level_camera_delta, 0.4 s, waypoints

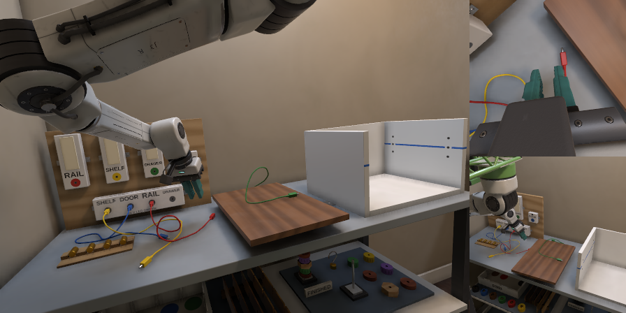R -147 209 707, 15 90 40, 98 -7 -20, 20. Base. Camera 305, -1 14 99, 100 10 0

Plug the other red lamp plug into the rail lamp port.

R533521507499504497500 B500500500
